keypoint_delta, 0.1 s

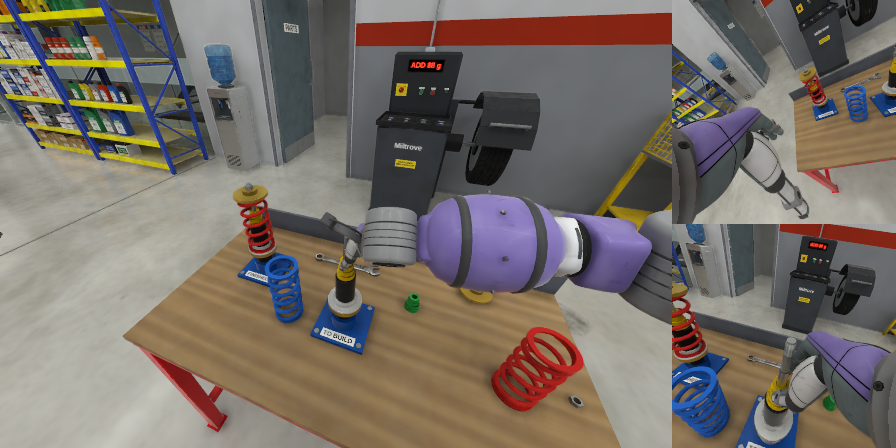R 25 369 382, -38 91 17, 39 -1 92, 10, tips 15 28 124, 15 62 125, 6 45 63, -10 43 55. L -425 178 172, 0 100 0, 0 0 -100, 96, tips 15 12 123, 21 -106 124, 4 -106 125, -13 -107 122. Base. Head 0 36. Camera 603, 0 58 81, 100 0 0

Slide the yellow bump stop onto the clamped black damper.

R500501501504501507496501488t500499500i500500500m500500501r500500500 L500500501 B500500500 E500500
